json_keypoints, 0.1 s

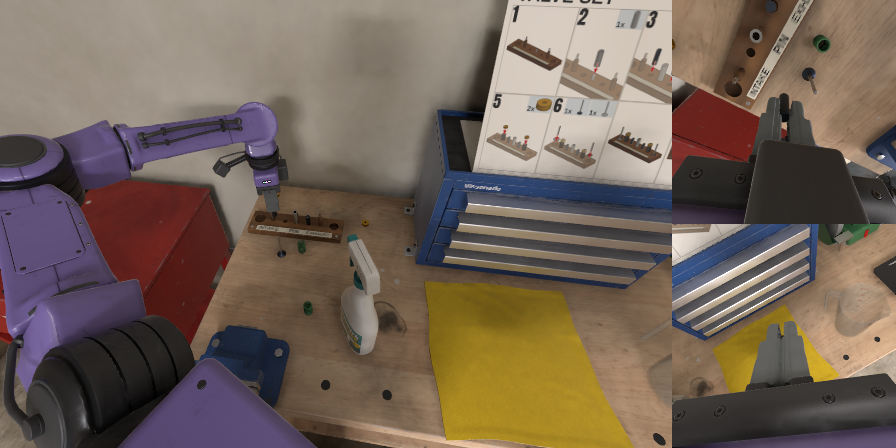R 462 -227 1272, 76 7 -64, 9 -100 -1, 4. L 467 476 1023, -1 0 -100, -67 -74 1, 11. Base. Head 35 48. Camera 115 45 1546, 55 38 -74, 57 -82 0
{"right": {"points": [369.8, -235.6, 1349.1, 460.5, -215.2, 1272.2, 462.6, -239.1, 1272.1]}, "left": {"points": [467.6, 476.3, 1142.8, 456.1, 464.7, 1023.0, 477.0, 487.6, 1022.7]}, "base": [0.0, 0.0, 0.000], "head": [0.609, 0.838]}

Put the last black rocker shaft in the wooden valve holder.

{"right": {"points": [369.9, -235.7, 1349.2, 460.5, -215.3, 1272.3, 462.6, -239.1, 1272.1]}, "left": {"points": [492.2, 489.9, 1142.7, 481.3, 481.0, 1022.7, 503.9, 498.1, 1022.7]}, "base": [0.1, 0.0, 0.000], "head": [0.607, 0.838]}
